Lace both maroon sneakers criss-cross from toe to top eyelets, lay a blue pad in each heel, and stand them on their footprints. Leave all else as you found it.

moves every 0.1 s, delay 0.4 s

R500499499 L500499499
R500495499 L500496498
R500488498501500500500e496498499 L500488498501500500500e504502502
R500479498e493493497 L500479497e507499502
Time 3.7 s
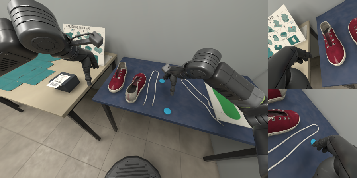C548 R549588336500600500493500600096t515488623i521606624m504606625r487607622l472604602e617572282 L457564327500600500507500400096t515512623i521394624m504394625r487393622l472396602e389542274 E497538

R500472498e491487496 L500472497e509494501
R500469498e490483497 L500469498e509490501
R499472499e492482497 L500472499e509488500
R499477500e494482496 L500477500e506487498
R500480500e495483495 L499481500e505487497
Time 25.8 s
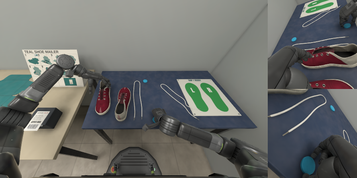C549 R539649310514599503481500598024t515519624i514572625m507543574r490540566l479539560e612611260 L448609340512597477410500456096t515512623i521394624m504394625r487393622l472396602e387583277 E500546

Rt500507499i501492498m500500497l501500497
Rm500500497r500500497l501500498
Rm500500497r500500497l500500498
Rt501506499i501493499m500500497l500501498
hold
Rm500501498r500501498l500501498
R501494504
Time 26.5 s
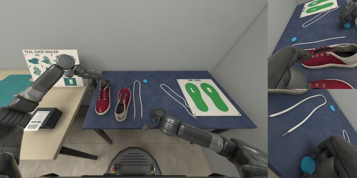C549 R539649310514599503481500598021t515521624i515570625m507543570r490540562l479539556e612611260 L448609340512597477410500456096t515512623i521394624m504394625r487393622l472396602e387583277 E500546

R501483512
R502473524
R502469532e496489527
R503474541e495488528
R504485548e493489526
R505493554
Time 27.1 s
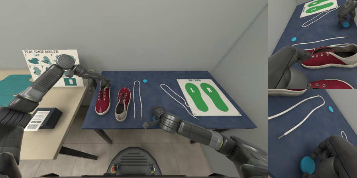C549 R539645313514599503481500598022t515520624i515570625m507544566r490541559l478540553e611610261 L448609340511597477410500456096t515512623i521394624m504394625r487393622l472396602e387583277 E500546

R505498555
R505498555
R504499554
R504499555
R504499555
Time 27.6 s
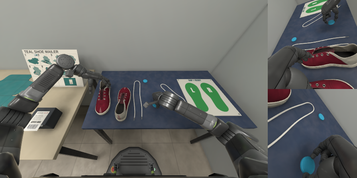C549 R540637336514599502481501598022t515520624i515570625m507544566r490541559l478540553e608605274 L448609340511597477410500456096t515512623i521394624m504394625r487393622l472396602e387583277 E500546

R505499555
R505499555e478486526
R505499555
R505499555
R504504553
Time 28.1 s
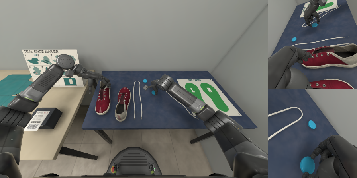C549 R541637364514599502481501598022t515520624i515570625m507544566r490541559l478540553e599602285 L448609340511597477410500456096t515512623i521394624m504394625r487393622l472396602e387583277 E500546

R504511552
R504519545501500500500
R503524536
R502524523
R502519509
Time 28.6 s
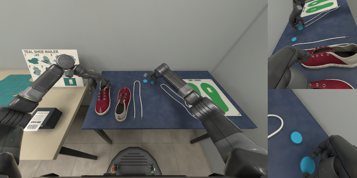C549 R543638392513599502481501598022t515520624i515570625m507544566r490541559l478540553e585594299 L448609340511597477410500456096t515512623i521394624m504394625r487393622l472396602e387583276 E500546

R502513501
hold
hold
hold
Rt500505499i500495499r500501500
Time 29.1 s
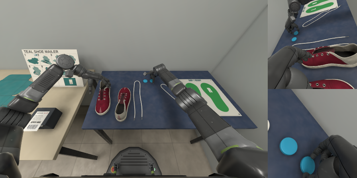C549 R544648405514599502481501598022t515520624i515570625m507544566r490541559l478540553e566587306 L448609340512597477410500456096t515512623i521394624m504394625r487393622l472396602e387583276 E500546

Rt500502500i500498500r500501500
Rt500499500i500501500r500499500
Rt500499500i500502500r500499500
Rt500498500i500503500
Rt500498500i500503500
Rt500496500i500505500
Rt500495500i500506500
hold
Rt501497500i501504501
R501498499t501496500i501507500m500500502r500500501l500500501
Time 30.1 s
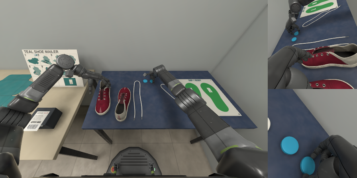C549 R544649405514599503481500598025t515518624i515571625m507544566r490541559l478540553e566588306 L448609340512597477410500456096t515512623i521394624m504394625r487393622l472396602e387583276 E500546

R501484499t501493500i501512500m500499505r500500503l501499502
R503468497t500504500i500499500m499499508r500500507l501499506
R513459487500497501500t500512500i500490500
R524462474498494503500t500514500e553504485
R534470463497491504500t500502500i500499500r500500501l500500501
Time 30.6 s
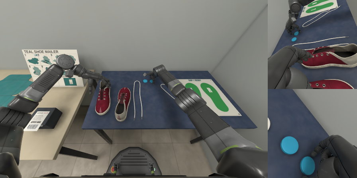C549 R544649405514599503481500598035t515512624i515580625m507544567r490541560l478540554e566588306 L448609340512597477410500456096t515512623i521394624m504394625r487393622l472396602e387583276 E500546

R537475459497490505500t500505499i500495499m500500498r500500498l500500499
R538480458497490505500t500502500i500496500m500501500r500499500l500500501
R538479458497490505500
R538479458497489505500t500499500i499500500r500500501l500500501
R538479457496489506500t500505499i500495499m500500499r500501498l500500498
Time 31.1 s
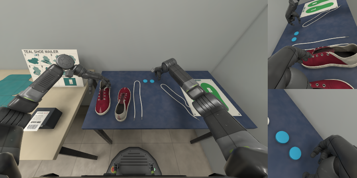C549 R553632395510599502473501596024t515520624i515575625m506543574r490541566l479539559e585589301 L448609340512597477410500456096t515512623i521394624m504394625r487393622l472396602e387583276 E500546

R539479458496489506500t499500500i500499500m500500501r500501500l500500499
R539479458497490505500t500504499i501495499m500500499r500500499l500500499
R538479458497490505500t500503500i500496500m500500497r500500497l500500498
R538479457497489505500t500500501i499500500m500500501r500500501l500500501
R538479458497489506500t500503500i500498500m500500499r500500499l501500500
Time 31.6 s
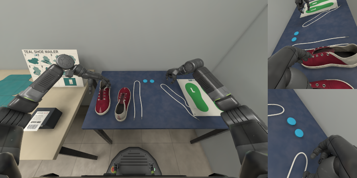C549 R572622375502600498456502590017t515525624i515569625m506544573r490540565l479539559e610589286 L448609340512597477410500456096t515512623i521394624m504394625r487393622l472396602e387583276 E500546

R538479459497490506500t500498501i500503501m500500502r500500502l500500502e526479466
R538479459497490505500t500498500
R536480460497490505500m500500502r500500502l500500501
R531482465497491504500i499501500
R525485472498493504500
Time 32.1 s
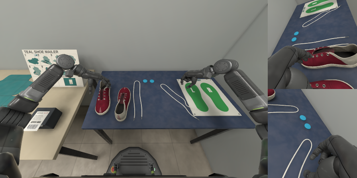C549 R591612355494600494441501581013t515527624i516567625m506543573r490540564l479539559e626583269 L448609340511597477410500456096t515512623i521394624m504394625r487393622l472396602e387583277 E500546

R518489480498495503500
R512493486499497502500
R506496493499498501500
R501498497
hold
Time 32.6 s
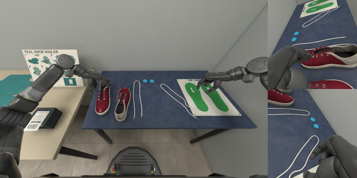C549 R606603338489599489430500571017t515524624i515570626m506543574r490540566l479539560e636573254 L448608340511597477410500456096t515512623i521394624m504394625r487393622l472396602e387583277 E500546

hold
hold
hold
L499499500500496500500
L498500501500491501500
L497501501501486502500
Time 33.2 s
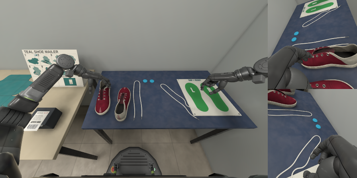C549 R609602336488598488428500569017t515524624i515570626m506543574r490540566l479539560e637571252 L448608340511597477410500456096t515512623i521394624m504394625r487393622l472396602e387583277 E500546

L497502501501482502500
L497502502501480501500
L497501502501479501500
L498501502501480502500
L498501502501480502500
L498502502501480502500e493495492
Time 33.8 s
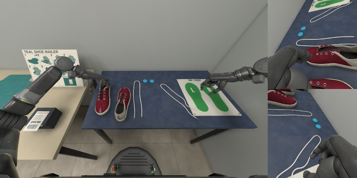C549 R609602336488598487428500569017t515524624i515570626m506543574r490540566l479539560e637571252 L448609341513597480419498441096t515512623i521394624m504394625r487393622l472396602e384583273 E500546

L497502502501479502500
L497501502501479502500
L498502502501479502500
L498502502501480502500
L498502502501480502500
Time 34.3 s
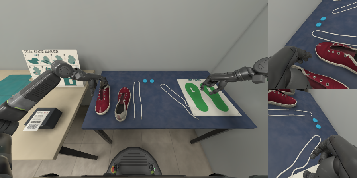C549 R609602336488598487428500569017t515524624i515570626m506543574r490540566l479539560e637571252 L447610343516598486445497417096t515512623i521394624m504394625r487393622l472396602e381582268 E500546

L498502502501480501500
L498502502501479502500
L498501503500479502500
L498501503500479502500
L498502503500480502500
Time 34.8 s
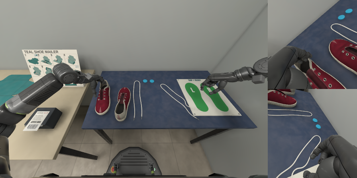C549 R609602336488598488428500569017t515524624i515570626m506543574r490540566l479539560e637571252 L446612345516598494478498403096t515512623i521394624m504394625r487393622l472396602e380582267 E500546

L498502502500480502500
L498502502500480502500
L498501503499480501500
L498501503499480501500
L498502503499479502500
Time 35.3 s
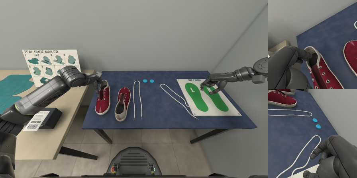C549 R609602336488598488428500569017t515524624i515570626m506543574r490540566l479539560e637571252 L445613346514599500514498401096t515512623i521394624m504394625r487393622l472396602e383585271 E500546

L498503502499479502500
L498502503499480502500e517503516
L498501503499480502500
R499498499 L498501503499480502500
L498502502498480501500
